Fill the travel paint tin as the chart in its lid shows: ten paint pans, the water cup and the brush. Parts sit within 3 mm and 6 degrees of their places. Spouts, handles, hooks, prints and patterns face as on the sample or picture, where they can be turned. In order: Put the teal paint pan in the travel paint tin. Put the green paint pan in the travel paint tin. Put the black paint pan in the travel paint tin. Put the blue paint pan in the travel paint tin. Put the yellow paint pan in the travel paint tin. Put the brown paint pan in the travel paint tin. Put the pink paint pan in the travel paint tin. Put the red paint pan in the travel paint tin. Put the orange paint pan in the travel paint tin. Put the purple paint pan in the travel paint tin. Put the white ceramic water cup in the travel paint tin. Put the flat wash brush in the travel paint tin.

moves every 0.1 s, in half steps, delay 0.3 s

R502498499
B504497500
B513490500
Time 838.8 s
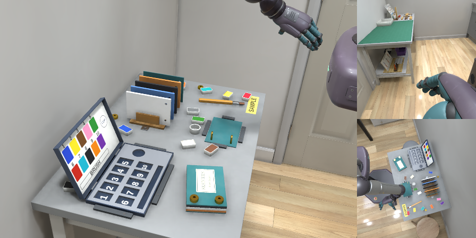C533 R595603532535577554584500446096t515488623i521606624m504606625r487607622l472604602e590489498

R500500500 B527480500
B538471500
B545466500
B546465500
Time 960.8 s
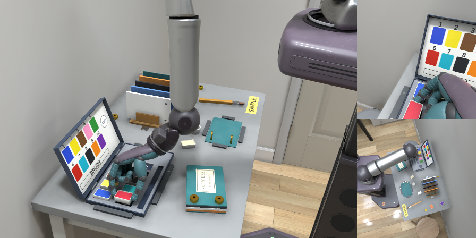C533 R471670423486587452404500527023t516520625i515574626m507544569r490541561l479540555e503543469

R504498502
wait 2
R503502501501500502500
R504506500502498503500
R504508500503498505500
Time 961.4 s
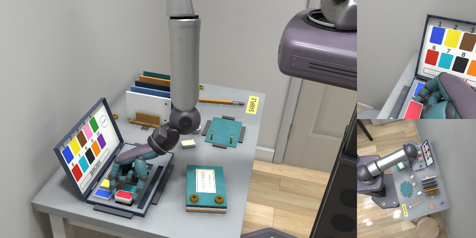C533 R471670423486587452404500527023t515520624i515574626m507544569r490541561l479540555e503543469

R503508501
R503508501
R503506501
R503504501
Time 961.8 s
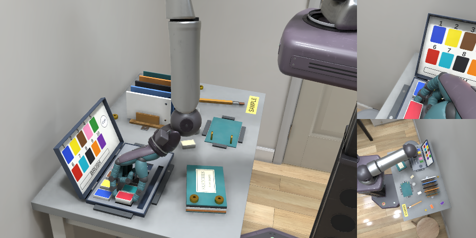C533 R472671423485587453404498527023t515520624i515574626m507544569r490541561l479540555e503544469

hold
hold
hold
Rt500502500i500497500
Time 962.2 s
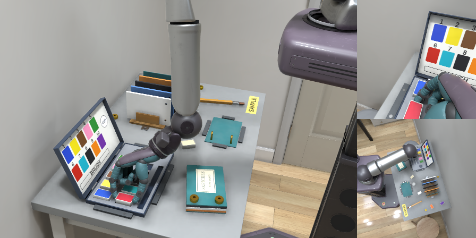C533 R472672423485587453404498526023t515520624i515574626m507543569r490541561l479540555e503546468

Rt500499500i500499500
Rt500498500i500502500
Rt500497500i500503500
hold
Rt500498500i500502500
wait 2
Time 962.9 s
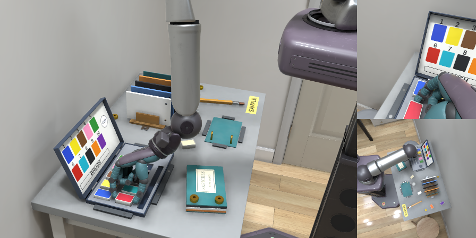C533 R472672423485587453404498526026t515519624i515576626m507544569r490541561l479540555e503546468

R503492501
R503480501
R503460505500502500500m500500501r500500501l500500501
R504442511i500499500m500500503r500500502l500500502e502444499
R509430527500506500500m500500504l500499503e504430511
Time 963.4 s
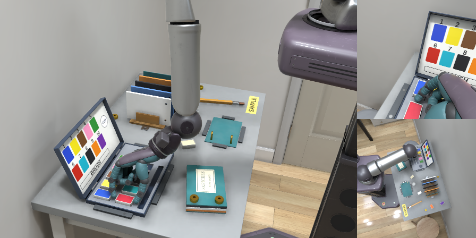C533 R472672423485587453404498526029t515517624i515578626m507544569r490541561l479540555e503546468

R514424547500512500500m500500504r500500502
R521424574500518500500r500500502
R528426597500524500500l500500501
R531432614500528500500r500500502l500500501
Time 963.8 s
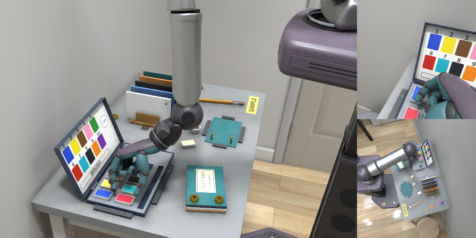C533 R472665424484587453404498528029t515517624i515577626m507543571r490541563l479540557e503538469

R534440624500532500500r500499501
R535446628500532500500r500499501
R536452630500534500500r500499501
R537456632499534498500
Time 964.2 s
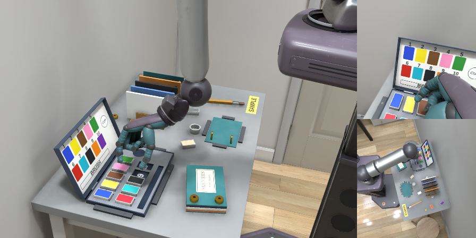C533 R475653438479587455408498539028t515517624i515577626m507543574r490541565l478539559e505527477

R538460634499534498500m500500501
R538462634498534501500
R537466636500534500500
R537470636500534500500
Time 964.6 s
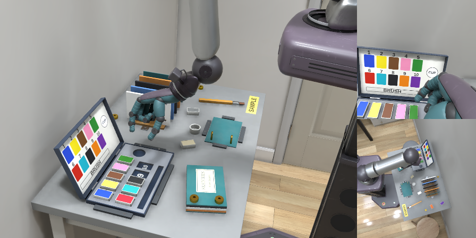C533 R480645459471587460417498555028t515517624i515577626m507543574r490540566l478539559e510518488

R537472636500534500500
R537476636500534500500
R537480636498536501500e547472556
R538484638500536500500
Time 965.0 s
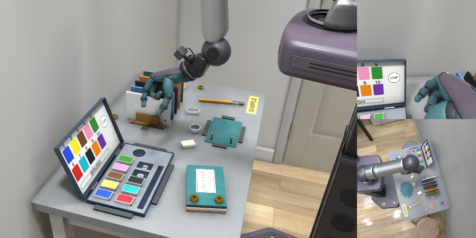C533 R485639481464587466428498570028t515517624i515577626m507543575r490540566l478539559e517512500

R538488638500536500500
R538492638500536500500
R537498636500536500500
R537504636500536500500
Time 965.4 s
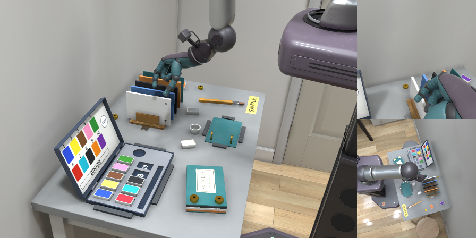C533 R491636503458587472443499582028t515517624i515577626m507543575r490540566l478539559e525507510

R537510636500536500500
R537516636500536500500
R536522635500536500500
R535528633500534500500
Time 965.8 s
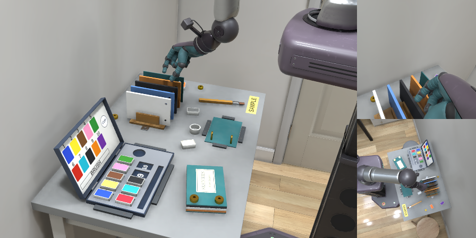C533 R496635525454587481460499592028t515517624i515577626m507543575r490540566l478539559e532506518

R536536630500534500500
R535546628500534500500
R534554624500534500500
R530566613500530500500
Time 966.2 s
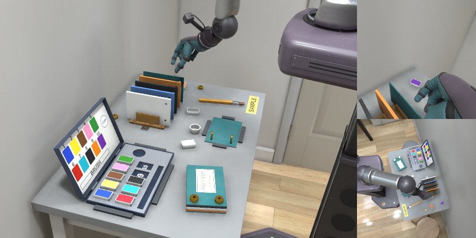C533 R501639547451587490479499598028t515517624i515577626m507543575r490540566l478539559e538509525

R527576596500526500500
R521584574500522500500
R516590554500516500500
R511584533e490586511
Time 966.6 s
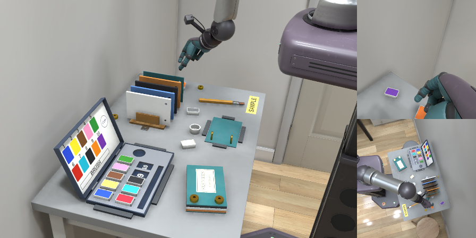C533 R506647568450587499497500600028t515517624i515577626m507543575r490540566l478539559e541517532

R507572516502506499500e489576504
R503548505e491552501
R503526501e496530500
R502510499e497514499
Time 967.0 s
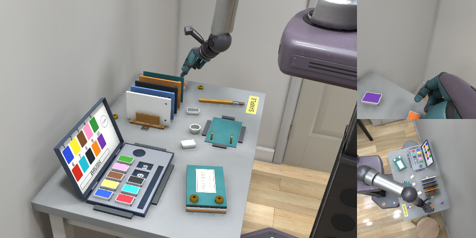C533 R509661579450586503507501600028t515517624i515577626m507543575r490540566l478539559e541532536

R502502499500500500500e496504498
hold
hold
hold
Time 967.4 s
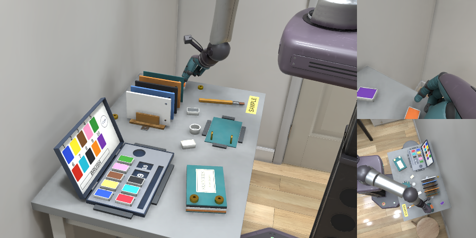C533 R509668580450587504508500600028t515517624i515577626m507543575r490540566l478539559e541538536

hold
hold
R501498497
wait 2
R498512497t499496500i500503500
R496526498
R496536498t500497500
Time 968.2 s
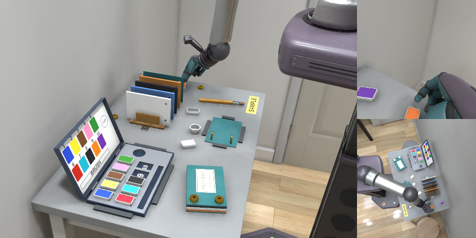C533 R509668579450587504508500600028t515517624i515577626m507543575r490540566l478539559e540538536

R499534498
R501524497
hold
hold
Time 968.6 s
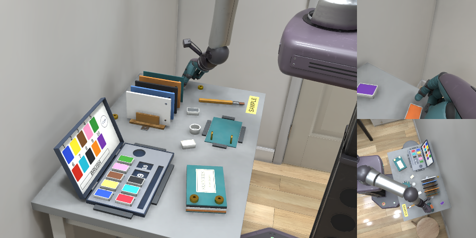C533 R509672579450587504508500600033t515513625i515580626m507543575r490540566l478539559e540541536

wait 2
Rt500506500i500494500
hold
Ri500494500
Rt500504500i500493500
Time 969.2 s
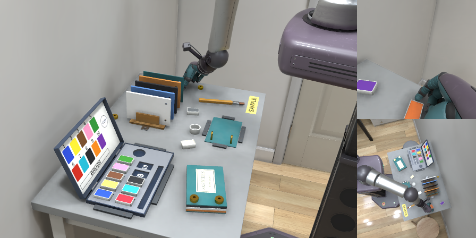C533 R509674579450587504508500600033t515513625i515580626m507543575r490540566l478539559e540544536

Rt500504500i500492500
Rt500502499i501495499m500500499
Rt500505499i501495498m500500497r500501498l501500498
Rr500500497
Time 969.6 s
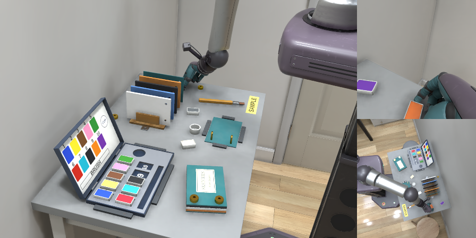C533 R509674579450587504508500600025t515519625i515574626m507543575r490540566l478539559e540544536

R502490499m500500497l501500497
R502476499t500505500m500500497r500500497
R501452497
R499426491500498500500i500496500m500500498l500501499
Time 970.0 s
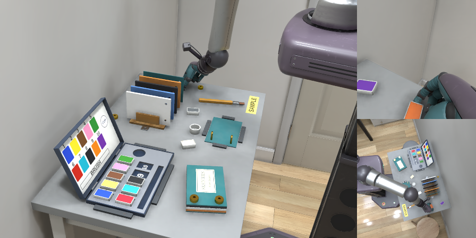C533 R509674579450587504508500600025t515518624i515572625m507543572r490540564l479539558e540544536

R497406479500492500500
R492392463500486500500
R489390442500480500500t501505499r500501499l500500499
R483394421500474500500
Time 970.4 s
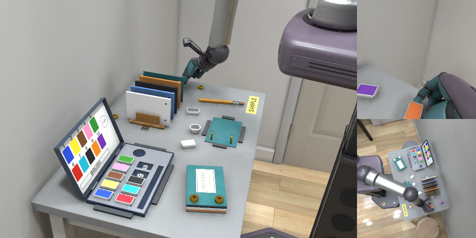C533 R509668579450587504508500600025t515518625i515572625m507543569r490540562l479539556e540539536

R478404401498468501500
R474416385498462501500
R471428373498460501500
R472440368501458502500
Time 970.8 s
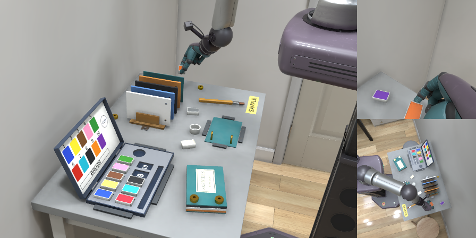C533 R507651571450587500499500600024t515519624i515572626m507543569r490541561l479540555e541521533

R469452362501456502500e484454461
R468464361500454500500
R467476359498454501500
R468486356498456501500
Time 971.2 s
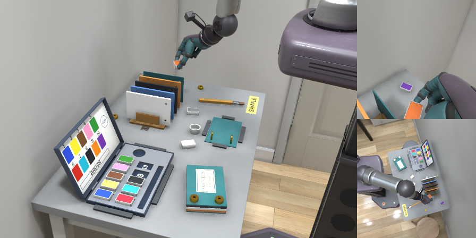C533 R502639552451587489478500598024t515519624i515572626m507543569r490541561l479540555e541509527

R467494354498456501500
R467502354500456500500
R466510357500456500500
R468518356500456500500
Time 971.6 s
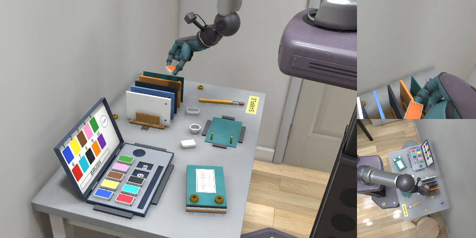C533 R497634529455587478455500589024t515519624i515572626m507543569r490541561l479540555e537504521

R467524359498458501500
R469530358498458501500
R467534359498458501500e439542445
R468538361500458500500
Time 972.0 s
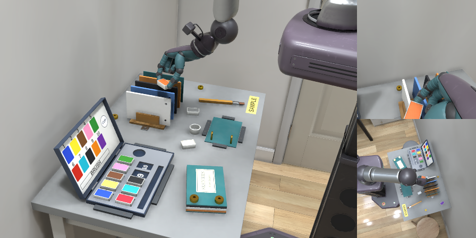C533 R492635506462587468435500576024t515519624i515572626m507543569r490541561l479540555e530506515

R466544362500458500500
R469550365500460500500
R469558370500462500500
R473566376500464500500
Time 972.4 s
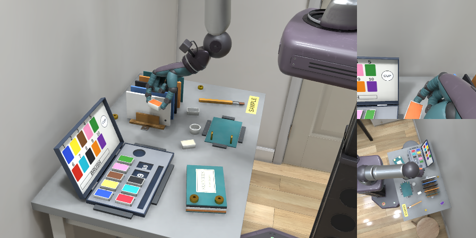C533 R486641483471587459419500559024t515519624i515572626m507543569r490541561l479540555e520512507

R478574392500468500500
R481580414499474503500
R487580440499482503500
R494576466500488500500
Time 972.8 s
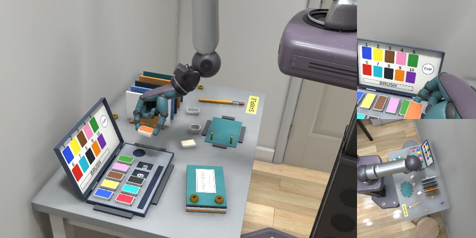C533 R481650461480587454408500540024t515519624i515572626m507543569r490541561l479540555e512522497

R500562484500494500500
R501546495
R502528499
R501514502
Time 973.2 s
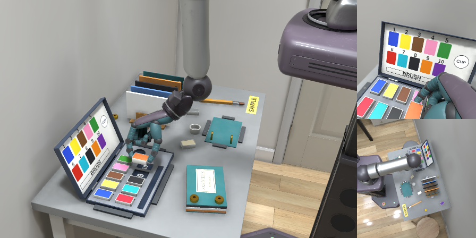C533 R479663449486587452404500528024t515519624i515572626m507543569r490541561l479540555e507535491

Rt500504499
hold
hold
hold
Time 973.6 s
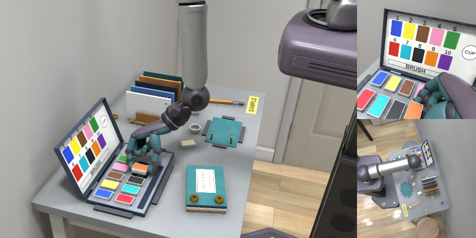C533 R479669449486587452404500527024t515519624i515572626m507543569r490541561l479540555e507542490

hold
R504498502
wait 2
R502502503
R502508503501500502500
R502512503
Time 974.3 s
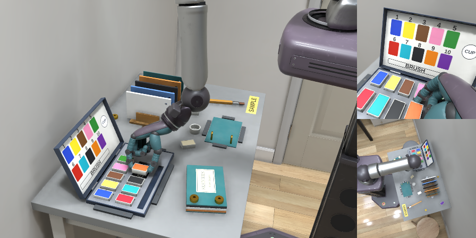C533 R479669449486587452404500527024t515519624i515572626m507543569r490541561l479540555e507542491

R503512501
R503510501
R503508501
hold
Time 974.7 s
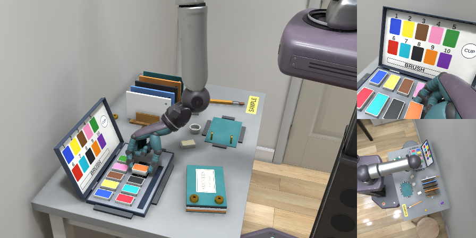C533 R479670449486587452404499527024t515519624i515572626m507543569r490541561l479540555e507543491

hold
hold
Rt500503500i501496499
Rt500501500i500499500
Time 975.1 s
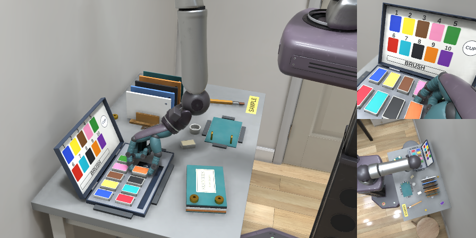C533 R479672449486587452404499527024t515519624i515572626m507543569r490541561l479540555e507545490

Rt500499500i500501500
Rt500497500i500504500
Ri500503500
hold
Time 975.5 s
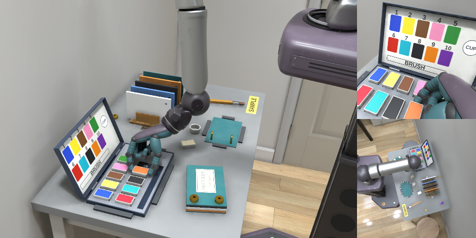C533 R479672449486587452404499527025t516518624i515572626m507543569r490541561l479540555e507545490

R503496501t500501500i500502500m500500503r500500502l500500502
R503486501m500500504r500499503
R501470502i500501500m500500504l500500503
R501448509503500501500m500500503r500499503
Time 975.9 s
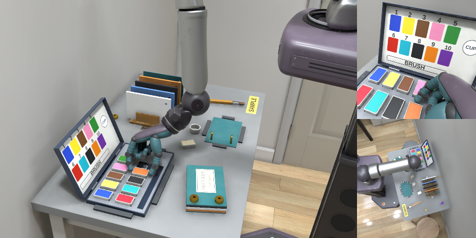C533 R479672449486587452404499527029t515516624i515576626m507543569r490541561l479540555e507545490

R501432521504500500500l500500502
R502422543508498498500
R502420569512494497500
R502422597518492494500l501499501
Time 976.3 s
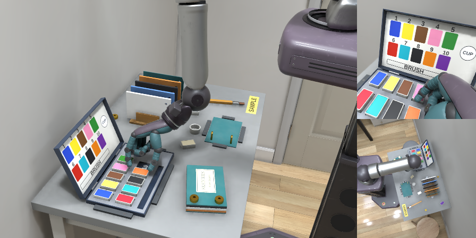C533 R479667450486587453404499527028t516517624i515577626m507543573r491540565l478540558e507541491

R501426616522490494500e537396527
R502434629525490495500e542404531
R502440636525488495500e544414532
R501448639526488494500e547428540
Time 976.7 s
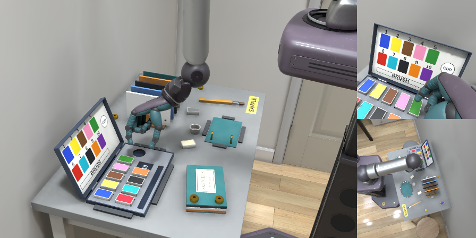C533 R479655461489590459403499524028t516517624i515577626m507543574r491540565l479539559e510526494

R502454643526488494500e548438541
R502458643527488495500
R502462643527488495500
R503468645528488497500
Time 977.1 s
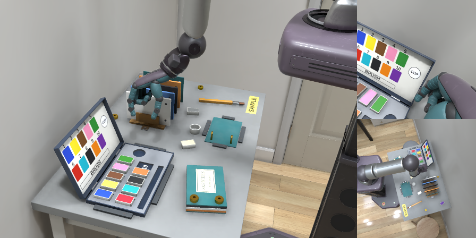C533 R479646483494596471402499518028t516517624i515577626m507543574r491540565l479539559e516512499

R503472645528488497500
R504480647528488497500
R504484647528488497500
R504492647528488497500
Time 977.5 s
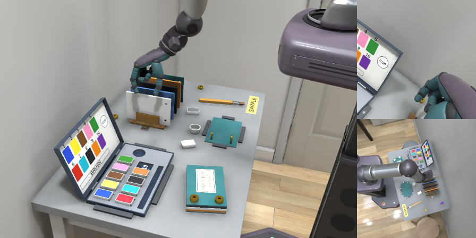C533 R479641506498599486401499511028t516517624i515577626m507543574r491540565l479539559e524505506

R505498646530488499500e518520538
R504506644528488500500e512530535
R504514644529488501500e504542535
R506526643529488501500e505554539
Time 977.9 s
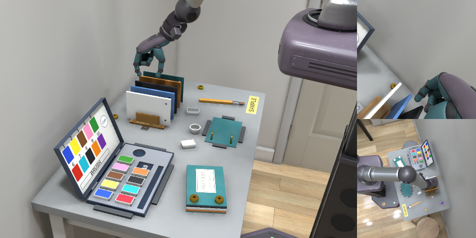C533 R479638530500600501400500504028t516517624i515577626m507543574r491540565l479539559e530504513

R508534642531488500500
R507544638529488501500
R507554633529488501500
R506566620524488502500
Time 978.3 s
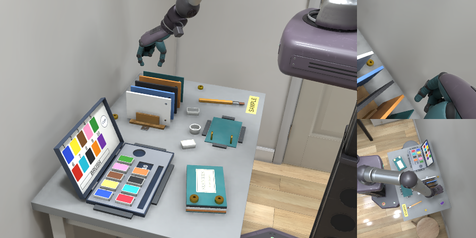C533 R480641554499599517400500498028t516517624i515577626m507543574r491540565l479539559e532509519

R508576603522490501500
R507584578517492501500
R505588555513496502500
R503580533508498502500
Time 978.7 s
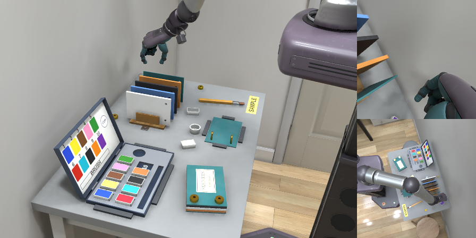C533 R480650576497595531400500491028t516517624i515577626m507543574r491540565l479539559e532522526

R502564515
R500540504
hold
hold
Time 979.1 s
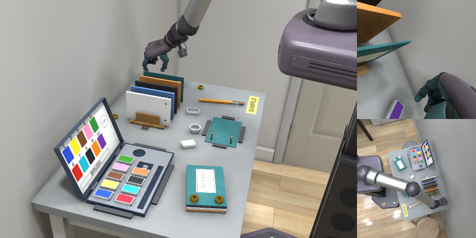C533 R481664585496593537401500488028t516517624i515577626m507543574r491540565l479539559e533539530

hold
hold
hold
hold
R501498495
